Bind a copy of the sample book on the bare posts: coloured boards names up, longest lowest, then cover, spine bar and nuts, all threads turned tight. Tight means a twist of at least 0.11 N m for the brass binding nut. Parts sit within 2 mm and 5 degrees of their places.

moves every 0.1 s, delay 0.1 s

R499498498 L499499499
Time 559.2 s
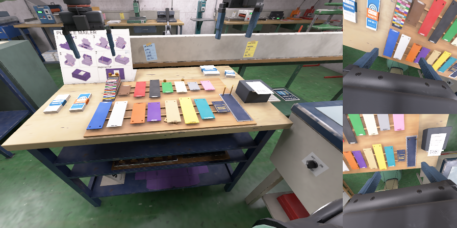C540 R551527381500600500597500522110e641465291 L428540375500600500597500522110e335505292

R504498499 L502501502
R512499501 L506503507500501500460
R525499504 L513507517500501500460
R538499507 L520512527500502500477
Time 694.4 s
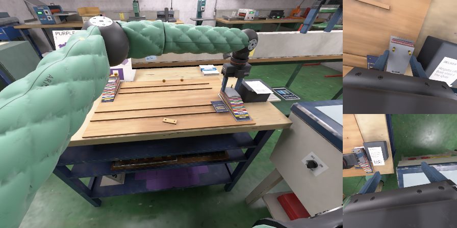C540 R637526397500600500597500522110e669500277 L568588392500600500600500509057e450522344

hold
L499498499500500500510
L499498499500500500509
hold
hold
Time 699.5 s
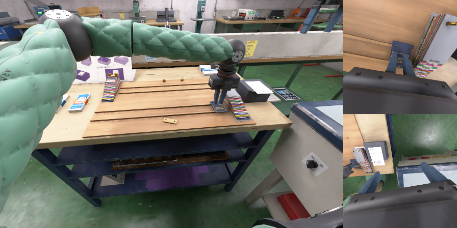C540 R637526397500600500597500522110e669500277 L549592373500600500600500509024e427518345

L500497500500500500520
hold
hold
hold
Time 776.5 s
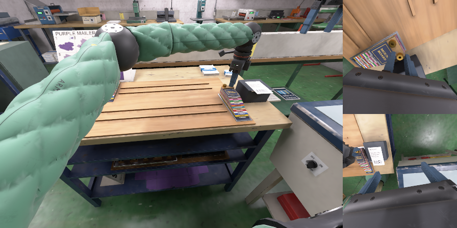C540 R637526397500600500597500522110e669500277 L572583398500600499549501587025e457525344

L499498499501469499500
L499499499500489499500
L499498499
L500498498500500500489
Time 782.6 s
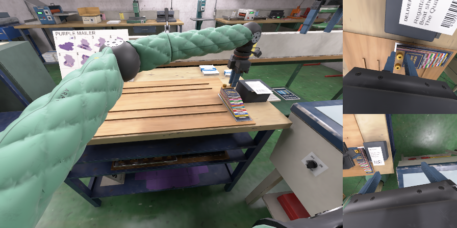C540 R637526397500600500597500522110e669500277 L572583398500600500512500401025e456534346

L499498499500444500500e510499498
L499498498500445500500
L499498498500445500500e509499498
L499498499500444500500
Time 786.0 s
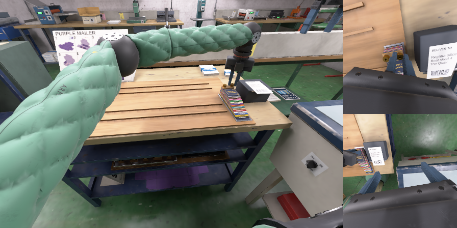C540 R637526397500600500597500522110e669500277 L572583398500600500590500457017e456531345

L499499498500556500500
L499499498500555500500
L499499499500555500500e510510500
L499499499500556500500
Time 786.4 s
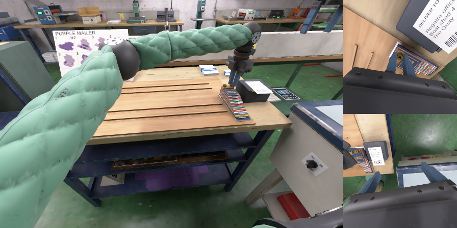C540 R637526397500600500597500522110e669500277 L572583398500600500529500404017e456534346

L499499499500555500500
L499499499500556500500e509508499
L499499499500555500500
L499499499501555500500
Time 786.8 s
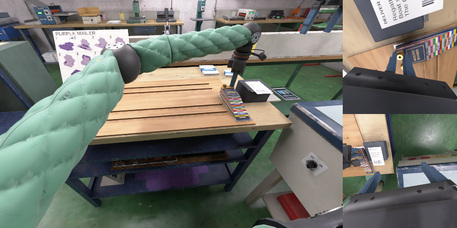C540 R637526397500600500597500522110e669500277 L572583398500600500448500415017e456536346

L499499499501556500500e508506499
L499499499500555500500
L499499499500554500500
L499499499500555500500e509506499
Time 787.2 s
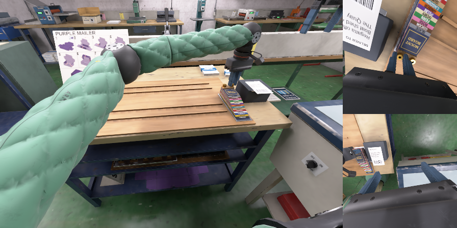C540 R637526397500600500597500522110e669500277 L572583398500600500402500481017e456537346

L499499499500555500500
L499499498500551500500
L499499498500533500500
hold
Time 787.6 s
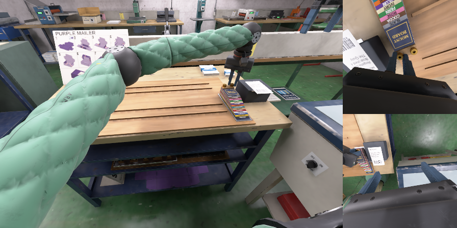C540 R637526397500600500597500522110e669500277 L572583398500600500414500551017e456539347

hold
hold
L499499499500500500510
L499499499500500500508
hold
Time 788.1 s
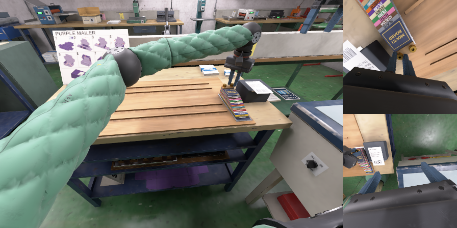C540 R637526397500600500597500522110e669500277 L572583398500600500425500567017e456539347

hold
L500498498500487500500e509500498
L500498498500465500500
L499497498500450500500e508499498
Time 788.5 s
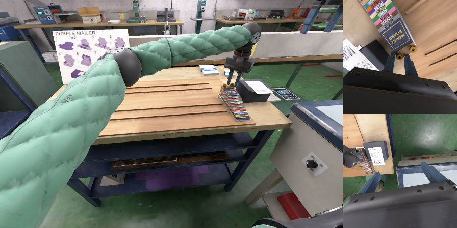C540 R637526397500600500597500522110e669500277 L572583398500600500424500564025e456539346

L499498499500445500500
L499498499501445500500
L499499498501445500500e509501499
L499498499500445500500
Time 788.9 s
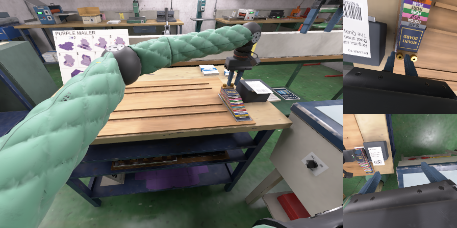C540 R637526397500600500597500522110e669500277 L572583398500600500401500487025e456538346

L499497499500444500500e510499498
L500498498500444500500
L499498498500445500500e508499498
L499499499500444500500
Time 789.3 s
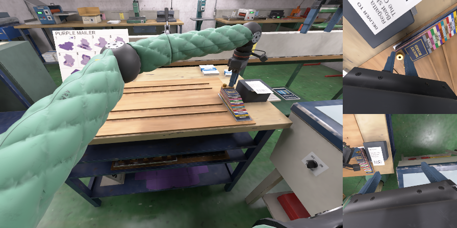C540 R637526397500600500597500522110e669500277 L572583398500600500443500418025e456536346

L499498499500446500500
L499498498500445500500e508500498
L499498499500445500500
L499498499501445500500e509497498
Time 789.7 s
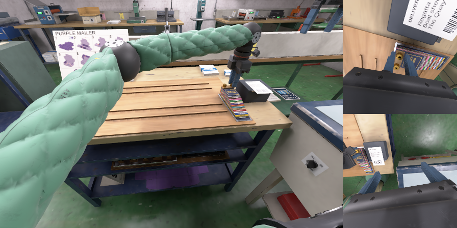C540 R637526397500600500597500522110e669500277 L572583398500600500513500401025e456534346

L499499499500445500500
L499498499500446500500
L500498498500445500500e511499498
L500498498500445500500
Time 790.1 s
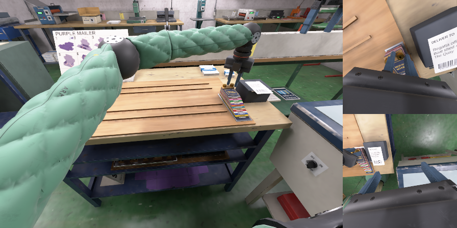C540 R637526397500600500597500522110e669500277 L572583398500600500588500452025e456532346

L499498499501445500500e510498498
L499499499500444500500
L499498499500446499500e509497498
L499498499500446500500
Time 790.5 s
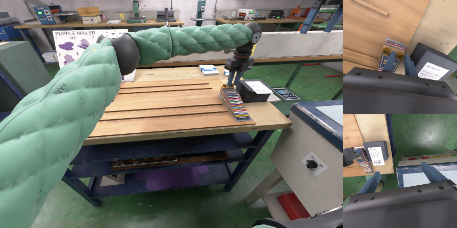C540 R637526397500600500597500522110e669500277 L572583398499600500594501533025e456529345

L499497498500445500500
L499498498501445500500e510497498
L499498499501444500500
L499498499500458500500e510498497
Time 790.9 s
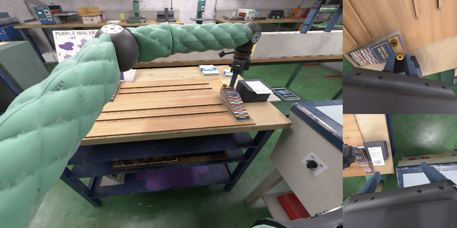C540 R637526397500600500597500522110e669500277 L572583398500600500540500592025e456525344

L499499498500480500500
L499498498500494500500
hold
L499498499500500500489
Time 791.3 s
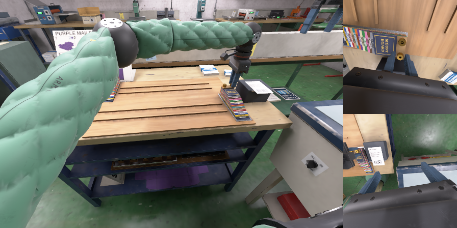C540 R637526397500600500597500522110e669500277 L572583398500600500502500600025e457522343

hold
hold
hold
hold
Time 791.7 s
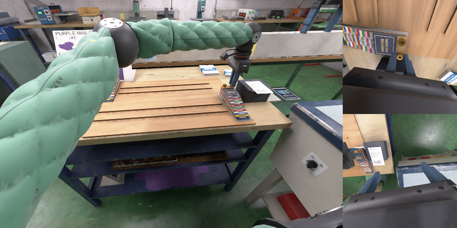C540 R637526397500600500597500522110e669500277 L572583398500600500501500600017e457522343

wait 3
L499499499500524499500
L499499499500547499500e506515502
L499499499500555500500
L499499499500554500500
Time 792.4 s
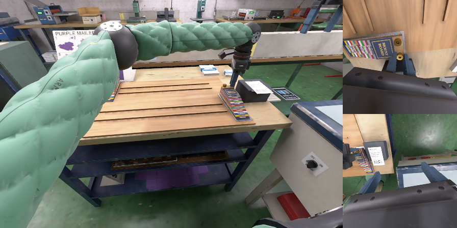C540 R637526397500600500597500522110e669500277 L572583398500600500536500593017e456524344

L499499498500556500500e508513501
L499499498500555500500
L499498498500556500500
L499498498500554500500e510513501
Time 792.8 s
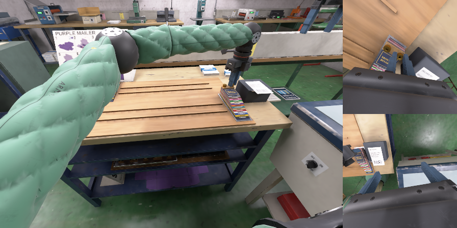C540 R637526397500600500597500522110e669500277 L572583398500600500593500536017e456528345

L499499498500555500500
L499499498500556500500e511511501
L499498499500555500500
L499499499500555500500e510510500
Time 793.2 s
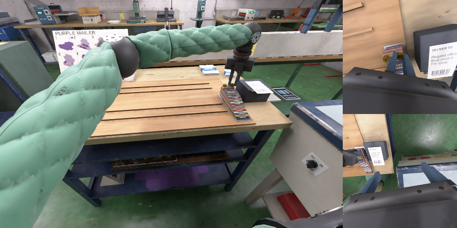C540 R637526397500600500597500522110e669500277 L572583398500600500590500456017e456531345

L499499499500554500500
L499499499500555500500e510510500
L499499499500555500500
L499499499500554500500e511510500
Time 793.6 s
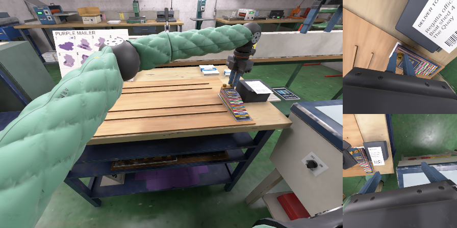C540 R637526397500600500597500522110e669500277 L572583398500600500537500407017e456534346

L499499499500555500500
L499499499500556500500e509507499
L499499499501555500500
L499499499501556500500
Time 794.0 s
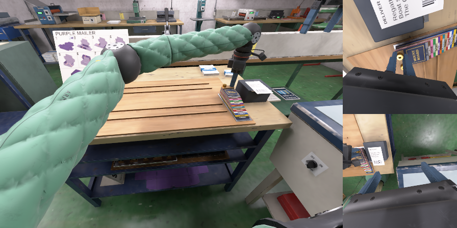C540 R637526397500600500597500522110e669500277 L572583398500600499457500410017e456536346

L499499499500555500500e509508499
L499499499500555500500
L499499499500555500500e510505499
L499499499500555500500
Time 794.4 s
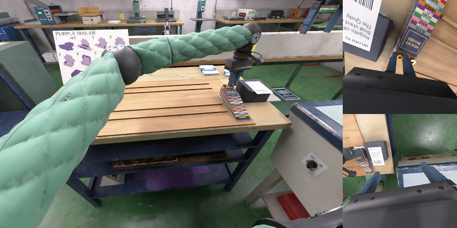C540 R637526397500600500597500522110e669500277 L572583398500600500404500472017e456538347

L499499499500555500500
L499499499500551500500e509507499
L499499499500532499500
L499499499500512499500
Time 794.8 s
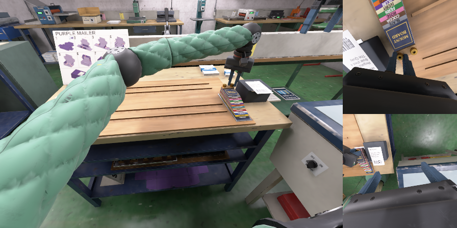C540 R637526397500600500597500522110e669500277 L572583398499600500419500558017e456539347

hold
hold
L499499499500500500510
L499499499500500500508
hold
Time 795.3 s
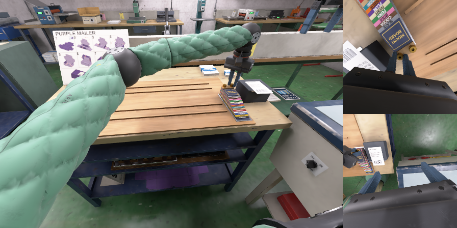C540 R637526397500600500597500522110e669500277 L572583398500600499426500567017e456539347

hold
L500498498501496500500
L500497498501478500500
L499497498500459500500e508499498
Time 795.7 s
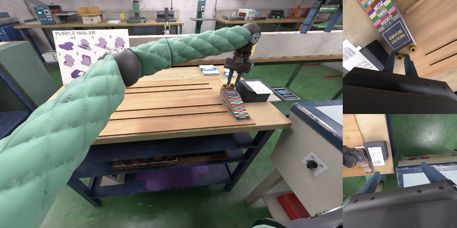C540 R637526397500600500597500522110e669500277 L572584398500600500424500565025e456539347

L499498498500450500500
L499498499500448500500
L499498499500449500500e511501499
L499498499500448500500
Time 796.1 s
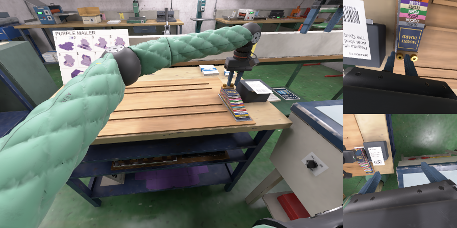C540 R637526397500600500597500522110e669500277 L572583398500600500400500493025e456538347

L499498498500448500500e508499498
L499499498500449500500
L499497499500448500500
L500498499500449500500e510500498
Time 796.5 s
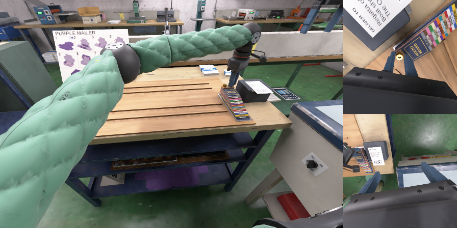C540 R637526397500600500597500522110e669500277 L572583398500600500434500425025e456536346

L500499499500448500500
L499498499500449500500
L499498498500448500500e508500498
L499498499500448500500
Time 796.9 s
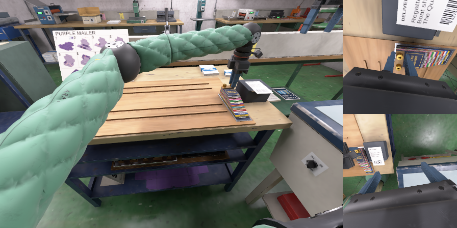C540 R637526397500600500597500522110e669500277 L572583398500600500507500400025e456535346

L499498499500449500500e509499498
L499499498500449500500
L499498498500448500500e509498498
L499498499500447500500
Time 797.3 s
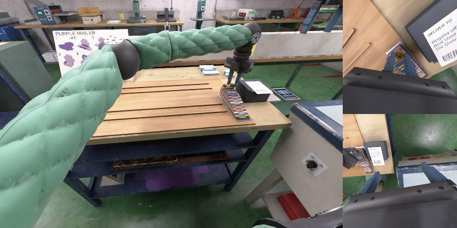C540 R637526397500600500597500522110e669500277 L572583398500600500574500433025e456533346

L499497499500448500500
L499498498500449500500e509499498
L499498499500448500500
L499498499500449500500
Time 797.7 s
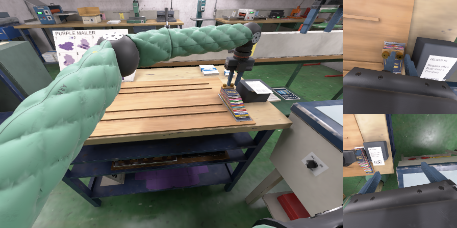C540 R637526397500600500597500522110e669500277 L572583398500600500600500496025e456530345

L500499499500448500500e511500498
L499498499501448500500
L499498498501449500500e510496498
L499499498500453500500
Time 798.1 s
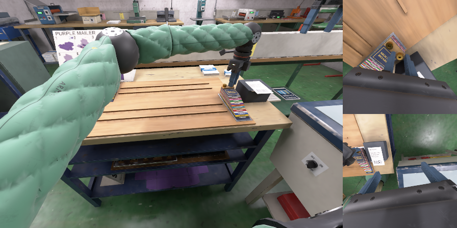C540 R637526397500600500597500522110e669500277 L572583398500600500568500574025e456527345

L499498499500470500500
L499498499500489500500
hold
L500498498500500499475
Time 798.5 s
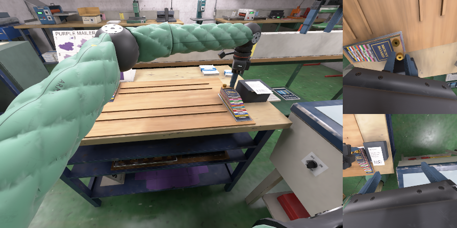C540 R637526397500600500597500522110e669500277 L572583398500600500537500593025e456526344

hold
hold
hold
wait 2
L499498499500522500500e511508500
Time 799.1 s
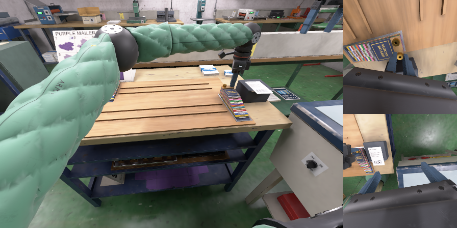C540 R637526397500600500597500522110e669500277 L572583398500600500537500593017e456526344

L499498499500544500500
L499498499500551500500e510513501
L498499499500552500500
L498499499500552500500e509513501
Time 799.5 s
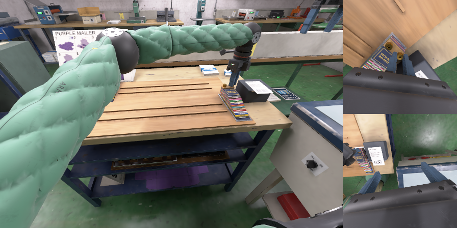C540 R637526397500600500597500522110e669500277 L572583398500600500584500555017e456528345

L499499499500552500500
L499499499500553500500e510510500
L499499499500552500500
L499499499500552500500
